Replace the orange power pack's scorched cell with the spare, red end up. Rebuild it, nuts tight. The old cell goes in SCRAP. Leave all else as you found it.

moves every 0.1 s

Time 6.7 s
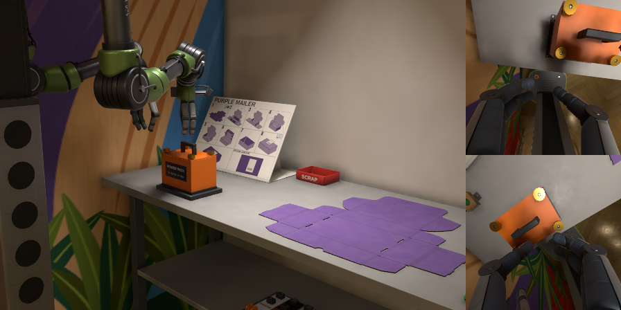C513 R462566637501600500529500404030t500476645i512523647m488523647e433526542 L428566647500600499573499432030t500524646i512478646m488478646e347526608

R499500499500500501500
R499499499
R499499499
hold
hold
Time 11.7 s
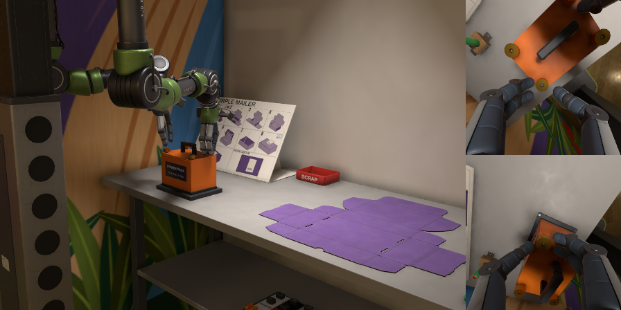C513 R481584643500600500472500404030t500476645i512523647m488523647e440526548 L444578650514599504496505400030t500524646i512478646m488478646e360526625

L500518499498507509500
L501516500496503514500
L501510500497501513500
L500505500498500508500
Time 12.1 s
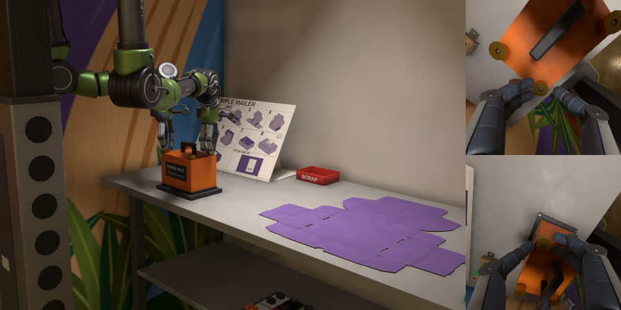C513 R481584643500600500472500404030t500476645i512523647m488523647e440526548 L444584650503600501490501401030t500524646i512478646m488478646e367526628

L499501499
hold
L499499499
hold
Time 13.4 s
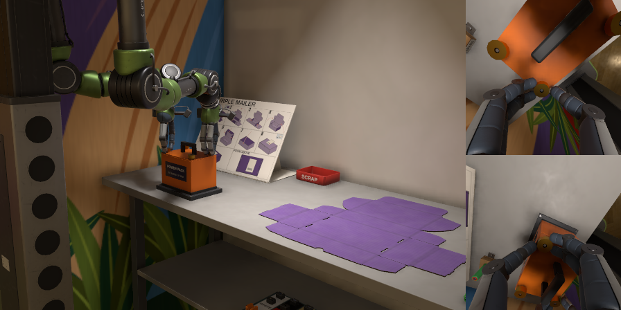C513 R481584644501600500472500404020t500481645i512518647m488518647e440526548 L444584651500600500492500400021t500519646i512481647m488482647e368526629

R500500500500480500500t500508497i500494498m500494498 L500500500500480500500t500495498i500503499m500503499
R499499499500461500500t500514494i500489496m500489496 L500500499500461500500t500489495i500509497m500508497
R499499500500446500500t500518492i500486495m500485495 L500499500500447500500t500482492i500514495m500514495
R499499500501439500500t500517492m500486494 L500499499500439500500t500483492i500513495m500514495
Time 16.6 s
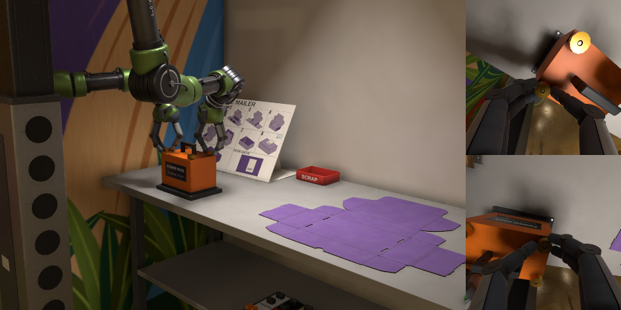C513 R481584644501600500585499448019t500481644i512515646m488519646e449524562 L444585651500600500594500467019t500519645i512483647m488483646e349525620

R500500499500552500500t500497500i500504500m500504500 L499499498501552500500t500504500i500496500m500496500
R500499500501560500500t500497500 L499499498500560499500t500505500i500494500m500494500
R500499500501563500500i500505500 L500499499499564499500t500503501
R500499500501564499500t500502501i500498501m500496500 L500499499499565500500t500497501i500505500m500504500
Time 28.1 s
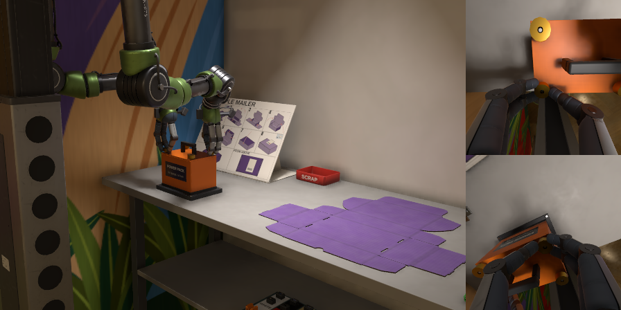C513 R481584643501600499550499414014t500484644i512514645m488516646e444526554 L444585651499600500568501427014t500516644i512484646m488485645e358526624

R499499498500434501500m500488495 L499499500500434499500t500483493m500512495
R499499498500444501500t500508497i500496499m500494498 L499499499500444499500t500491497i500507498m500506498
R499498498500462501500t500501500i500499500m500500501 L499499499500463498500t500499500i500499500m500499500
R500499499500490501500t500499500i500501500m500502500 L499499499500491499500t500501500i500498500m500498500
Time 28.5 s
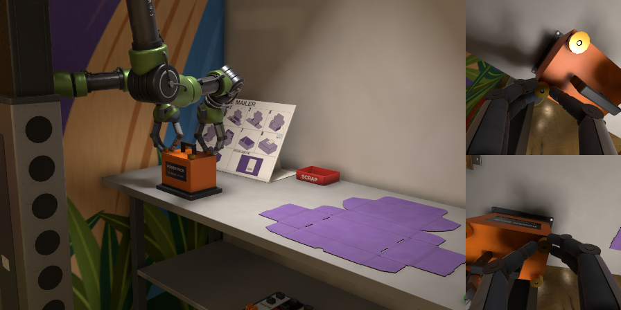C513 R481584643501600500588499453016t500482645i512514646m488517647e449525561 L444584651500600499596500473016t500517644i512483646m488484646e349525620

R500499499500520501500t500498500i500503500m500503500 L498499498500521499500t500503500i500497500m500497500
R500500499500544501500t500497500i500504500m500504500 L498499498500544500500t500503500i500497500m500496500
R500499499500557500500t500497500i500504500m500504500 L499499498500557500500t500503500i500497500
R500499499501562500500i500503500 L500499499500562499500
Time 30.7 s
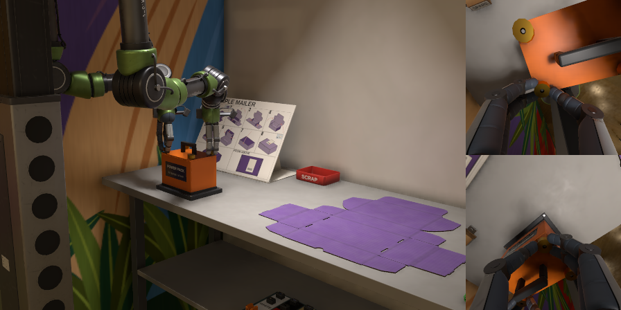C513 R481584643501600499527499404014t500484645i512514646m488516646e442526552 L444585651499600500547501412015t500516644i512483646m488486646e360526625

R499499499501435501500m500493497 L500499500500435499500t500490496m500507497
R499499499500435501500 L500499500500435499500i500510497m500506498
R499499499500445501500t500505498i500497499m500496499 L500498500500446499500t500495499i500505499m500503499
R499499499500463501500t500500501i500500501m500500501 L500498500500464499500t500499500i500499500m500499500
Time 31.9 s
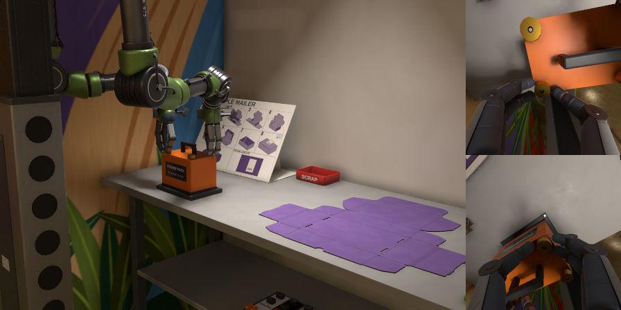C513 R481584643500600498521498402028t500477645i512522647m488522646e442526551 L444585651500600501541501409026t500522645i512479646m488479646e361526625

R499498501502554499500t500505500i500495500m500495500 L499498499499554500500t500496500
R499498501502536499500t500501500i500499500m500499500 L499498499499536500500m500502499
R499498501502508500500t500507498i500495499m500496499 L499499499499508500500t500493497i500506498m500506497
R498499500501479500500t500514494i500489496m500489496 L500499499500479501500t500487495i500510496m500510496
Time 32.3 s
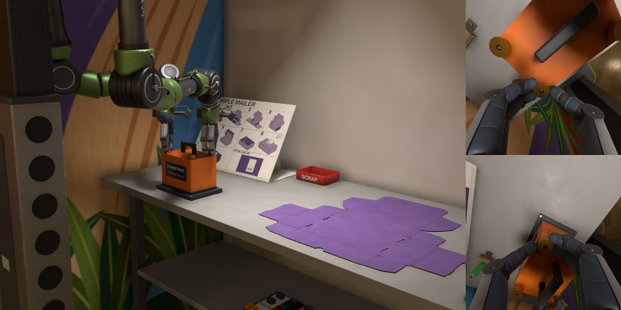C513 R481584643501600500476500403020t500482645i512518647m488519647e440526548 L444584651501600500497500400017t500517645i512482647m488483646e367526629

R498500499500456500500t500520491i500484494m500483494 L500499499500456501500t500488495i500510496m500510496
R498499499500443500500t500513495i500489496m500489496 L500499499500443500500t500490496i500509497m500509497
R498499499500437500500t500511496i500492497m500490497 L500499499500437500500
R498499499501435501500t500512495i500492497 L500499499500435499500t500489496i500509497m500509497
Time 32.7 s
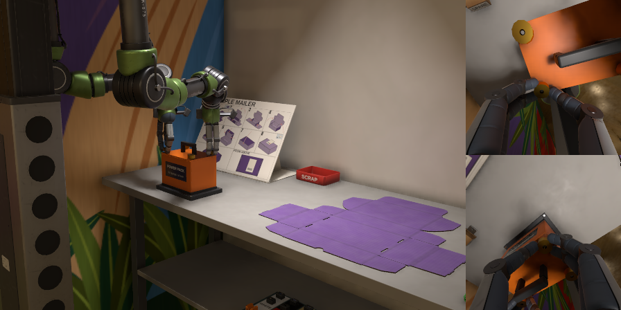C513 R481584643501600499519499402015t500484644i512515646m488517646e442526552 L444585651499600500539500408014t500516644i512484646m488485646e360526625

R498499499501435501500t500513494i500491496m500489496 L500499500500435499500t500488495i500510497m500510497
R498499499500435501500t500514494 L499499500500435499500t500486494i500512496m500511496
R499499499500445501500t500507497i500495498m500495498 L499499500500445499500t500493497i500506498m500505498
R499498499500462501500t500500501i500500501m500500501 L499499499500463499500t500499500i500499500m500499500
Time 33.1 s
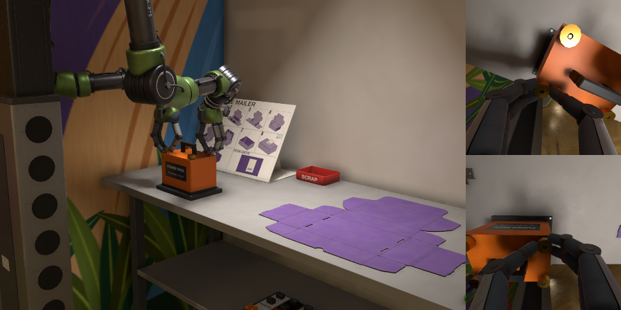C513 R481584643501600500582499442015t500484644i512515646m488517646e448525560 L444585651499600500592501461014t500516644i512485646m488486646e351525621

R500498499500490501500t500498500i500502500m500502500 L499499499500491499500t500501500i500498500m500498500
R500499500500521501500t500498500i500503500m500503500 L499499498500521499500t500502500i500497500m500497500
R500500500500544500500t500497500i500504500m500504500 L499499498500544499500t500503500i500496500m500496500
R500500499500557500500t500495500i500505500m500504500 L499499498500557499500t500503500i500496500m500496500
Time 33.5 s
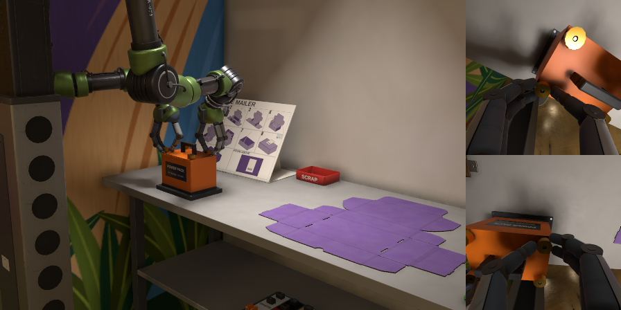C513 R481584643501600500582499443020t500481645i512517646m488520646e448525560 L444585651499600499593500462019t500519644i512482646m488483646e351525621

R499499499501562500500i500505500 L499499499500563499500t500503500
R500499499501564500500 L499499499500565499500m500497500
R500499500501565500500t500503501i500496501m500495500 L500499499499565500500t500497501i500504501m500503501
R500499500501565500500t500503501i500496501m500495500 L500499499499565500500t500497501i500504501m500503501
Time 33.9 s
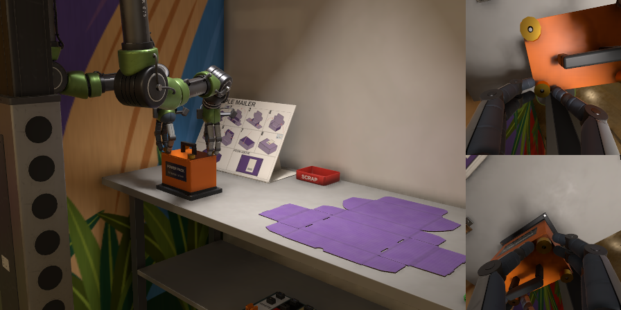C513 R481584643501600499530499404029t500477645i512522646m488523647e442526551 L444585651500600501549500413026t500522645i512479646m488479646e361526625

R499498501502554499500t500504500i500495500m500495500 L500499499499554500500t500497501
R499498501502536499500t500501500i500498500m500499500 L499499499499536500500t500498499i500502499m500502499
R499498501502508499500t500506498i500495498m500495499 L499499499499508500500t500492497i500507497m500506498
R498499500501479500500t500513495i500490496m500490496 L499499499500479500500t500488495i500510496m500509497
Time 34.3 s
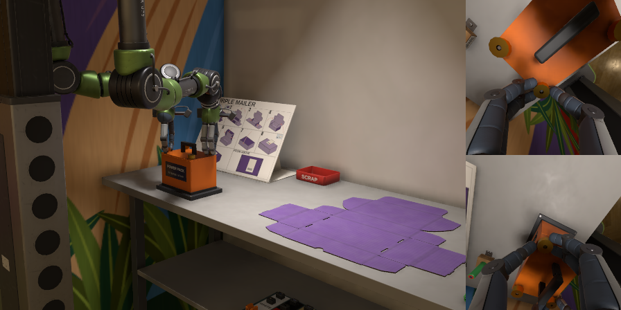C513 R481584643500600500476500403020t500481645i512517647m488518647e440526548 L444585651500600500497500400018t500517644i512482647m488483646e367526629

R498499499500456500500t500519492i500484494m500484494 L500499499500456501500m500509497
R498499500500443500500t500516493i500487495m500487495 L500498499500443500500t500490496i500510497m500509497
R498499500500437500500t500512495i500492497m500491496 L500498499500437500500t500490496i500511497m500510497
R498499500501435501500t500513494i500492497m500490496 L500498499500435500500t500488495i500512496m500511496
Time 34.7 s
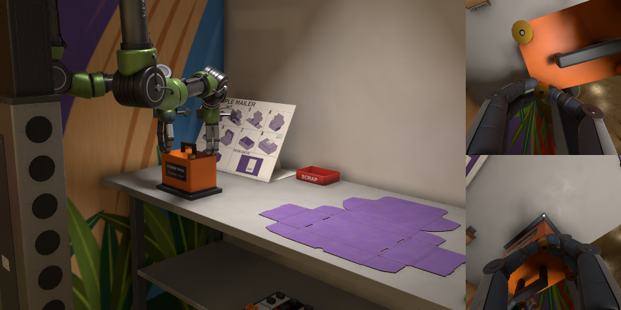C513 R481584643501600499518499402013t500484644i512514645m488515646e442526552 L444585651500600500539500408015t500516644i512483646m488484646e360526625

R498498499501434501500t500515494i500491497m500489496 L499499499500435500500t500486495i500513496m500511496
R499498499501434501500i500490496 L499499500500435499500t500485494i500513495m500512495
R499498499500445501500t500508497i500495498m500494498 L499498500500445498500t500492497i500506498m500506498
R499498499500463501500t500499500i500499500m500499500 L499498499500463498500t500499500i500499500m500499500
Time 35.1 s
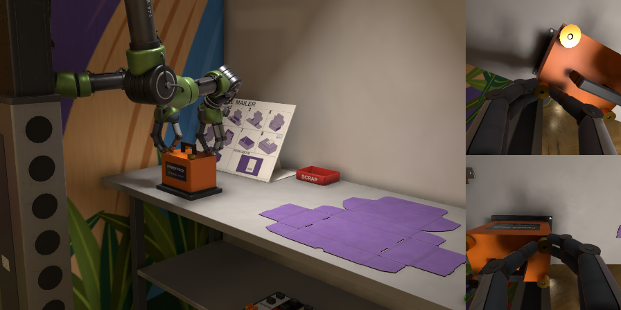C513 R481584643502600500582499443014t500484644i512514645m488516646e448525560 L444585651499600500592501461014t500516644i512484646m488485646e351525621

R500499499500491501500t500498500i500502500m500502500 L499499499500491499500t500501500i500498500m500498500
R500499500500521501500t500498500i500503500m500503500 L499499498500521499500t500502500i500497500m500497500
R500499500500544500500t500497500i500504500m500504500 L499499498500544500500t500503500i500496500m500496500
R500499500500557500500 L499499498500557499500t500503500i500496500m500496500
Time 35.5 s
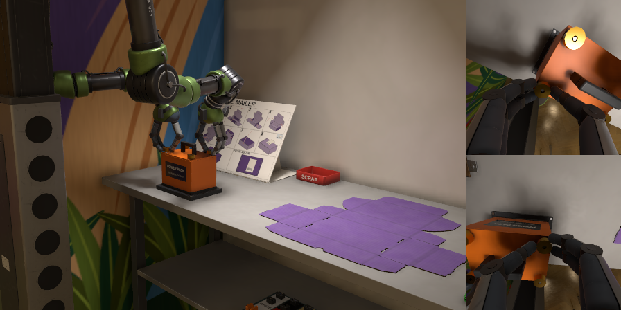C513 R481584643501600500578499437020t500480644i512517646m488519646e448525560 L444585651499600500589500455021t500519645i512481646m488482646e351525621

R500499499501562500500t500498500 L500499499500562499500t500503500m500497500
R500499500501564500500t500498500i500504500m500502500 L500499499500564499500i500498500m500497500
R500499500502564500500t500502502i500497501m500496501 L500499499499565500500t500497501i500505500m500504501
R499499500502565500500t500502501i500497501 L499499499499565500500t500497501i500505500m500504501
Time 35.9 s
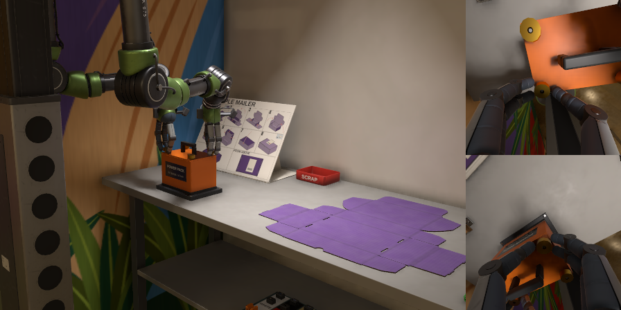C513 R481584643500600498521498402025t500478645i512520646m488520646e442526551 L444585651500600501541501409025t500521645i512478647m488479646e361526625

R499499501502554499500t500503501 L499499499499555500500t500497500i500505500
R499499501502536499500t500503499i500498499m500498499 L499499499499536500500t500497499m500503499
R499498501502508499500t500510497i500493498m500492497 L499499499499508500500t500491497i500506498m500507497
R498499500501479500500t500516494i500488496m500486495 L500499499500478500500t500487495i500510496m500511496
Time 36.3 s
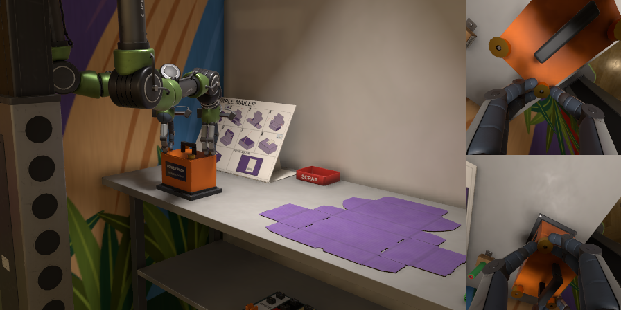C513 R481584643501600500476500403017t500483645i512516646m488518647e440526548 L444585651500600500497500400018t500517645i512482647m488483647e367526629

R498499500500456500500t500515493i500487495m500484494 L500499499500456500500t500490497i500509497m500509497
R498499500500443500500t500510496i500492497m500489496 L500498499500443500500t500491497m500509497
R498499500500437500500t500508497i500494498m500491497 L500498500500438500500t500492497
R498498500501435501500 L500499500500436500500
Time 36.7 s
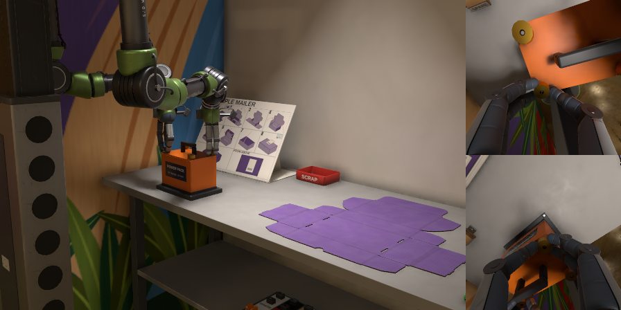C513 R481584643501600499527499404014t500484644i512514646m488516646e442526552 L444585651500600500547500412015t500516645i512484646m488484646e360526625

R499498500501435501500t500506498i500496499m500493498 L500499500500435500500t500491496
R499499499501435501500 L499499500500435499500
R499498499500445501500m500494498 L499498500500445498500
R499498499500464501500t500508498m500493498 L500498499500464498500t500489496i500507497m500508497
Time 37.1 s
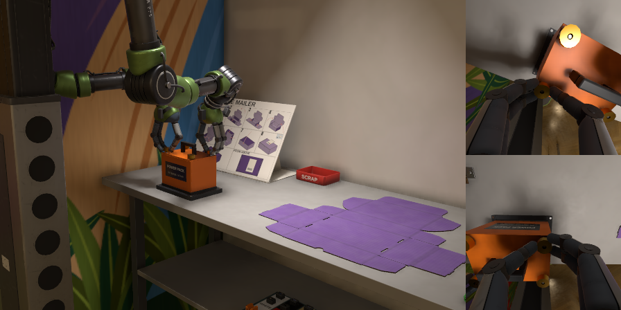C513 R481584643501600500582499443015t500483644i512514646m488516647e448525560 L444585651499600500592501461015t500517644i512485646m488485646e351525621

Rt500509497i500495498m500492497 Lt500488496i500508497m500509497
Rt500508498m500493498
Rt500505498i500497499m500494498 Lt500491497i500507498m500507498
Rm500495498 Lt500493498i500505498m500506498
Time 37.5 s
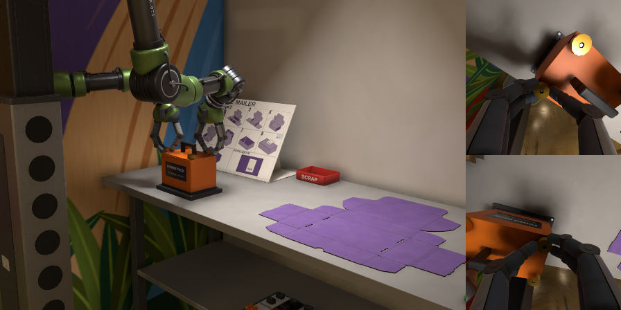C513 R481584643500600500590500456015t500483645i512515646m488517647e450524563 L445585651500600499597500476015t500516644i512484646m488484646e349525620

Rt500504498 Lt500494498m500505498
Rt500502499i500499499m500497499 L499499499t500497499i500503499m500503499
R499499500500499499500t500501500i500499500m500499500 L499499499500499500500t500499500i500501500m500501500
R499499500500509499500t500499500i500501500m500501500 L499499499500509500500t500501500i500499500m500499500
R500499500500528499500t500498500i500503500m500503500 L498499499500528500500t500502500i500497500m500497500
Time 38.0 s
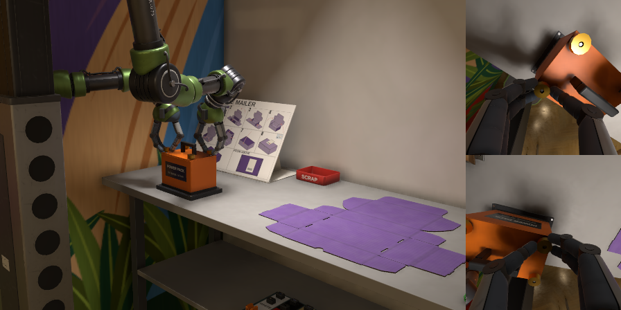C513 R481584643501600500588499453018t500482645i512516646m488519647e450524563 L444584651500600499596500472018t500518645i512483647m488483647e349525620

R500500499501546500500t500496500i500504500m500504500 L498500499500546500500t500503500i500496500m500496500
R500500499501558500500t500494500i500507500m500506499 L499499498500558500500t500505500i500495500m500494500
R500500499501562500500m500504499 L499499498500562500500t500506500
R500499500501564500500 L500499499500564499500t500504500i500497500
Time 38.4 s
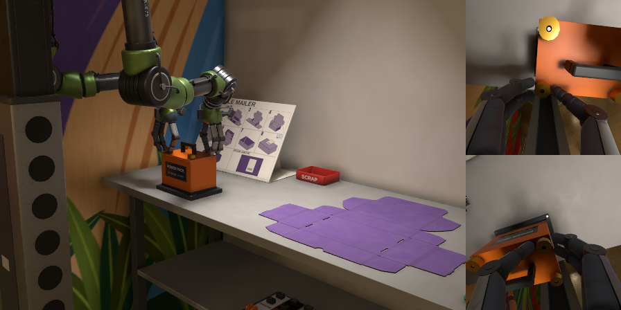C513 R481584643501600499546499411029t500476645i512522646m488523646e445526555 L444585651499600500564501423029t500524645i512478647m488478647e356526623

R499499500501564500500t500503500i500496500m500495500 L500499499499565499500t500496500i500505500m500505500
R499499500502565500500i500496500m500496500 L499499499499565500500t500496500i500505500m500505500
R499498501502554499500i500496500m500496500 L499498499499555500500t500496500i500505500m500505500
R499498501502536499500t500503500i500496500m500496500 L499499499499536500500t500500501i500501500m500501500
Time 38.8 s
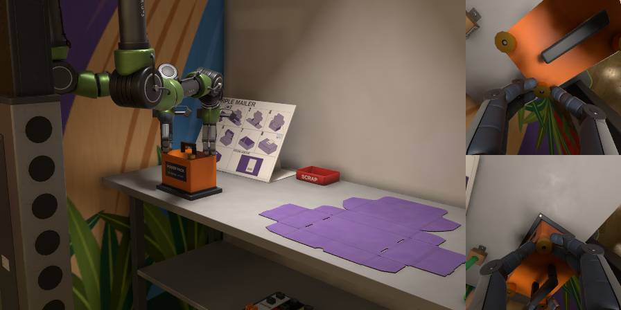C513 R481584643500600499482499402022t500479645i512518646m488519646e441526549 L444584651501600500503500400021t500520645i512482647m488482647e366526628

R499498501502508499500t500503500m500496500 L499499499499508500500t500495499i500504499m500504499
R498499499501479500500t500501500i500499500m500499500 L500499499500478501500t500487495i500510496m500510496
R498499499500456500500t500506498i500495498m500495498 L500499499500456501500t500480491i500516494m500516494
R498499500500443500500t500513495i500489496m500489496 L500499499500443500500t500485493i500513495m500513495
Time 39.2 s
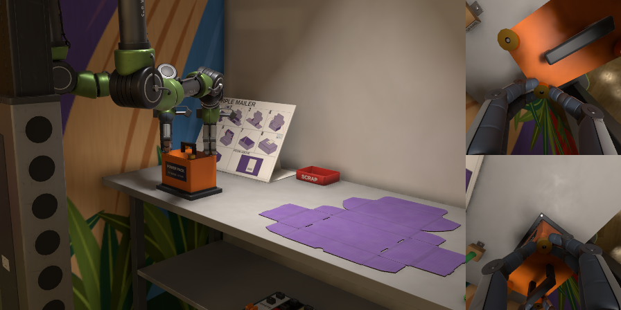C513 R481584643501600499502499400017t500482644i512516646m488516646e440526549 L444585651499600500524500403014t500515644i512484646m488485646e365526628

R498499500500437500500t500516493i500488495m500488495 L500499500500438500500
R498499500501435501500t500516493i500489496m500489496 L500499500500435499500
R498499500501435501500t500516493 L499499500500435499500i500512496
R499498499501435501500t500517493i500488496m500487496 L499498500500435499500
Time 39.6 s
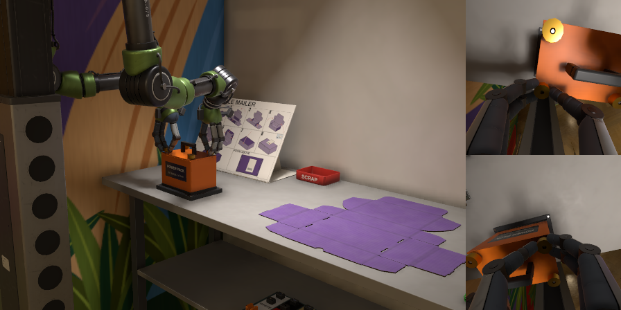C513 R481584643501600500565499424013t500484644i512514645m488515645e445526556 L444585651499600500580501440013t500516644i512485646m488485646e355526623

R499498499500445501500t500509497i500494498m500494498 L499498500500445499500t500493497i500506498m500506498
R499498499500463501500t500499500i500500499m500500499 L499498499500463498500t500499500i500499500m500499500
R499499500500491501500t500499500i500502500m500502500 L499499499500491498500t500501500i500498500m500498500
R500499500500521500500t500498500i500503500m500503500 L499499498500521499500t500502500i500497500m500497500
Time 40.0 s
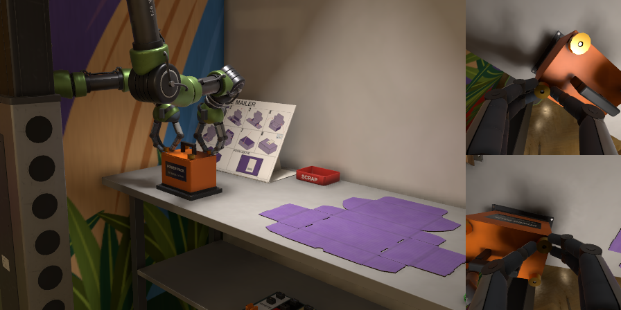C513 R481584643501600500589499454017t500482644i512515645m488516645e449525562 L444584651500600499596500473017t500517644i512484646m488484646e349525620

R500499500500544500500t500497500i500503500m500503500 L499499498500544500500t500503500i500496500m500496500
R500499500501557500500 L499499498500557500500t500503500
R500499500501563500500t500498500i500502500 L500499499500562499500
R500499500501564500500i500503500m500502500 L500499499500564499500i500498500m500498500
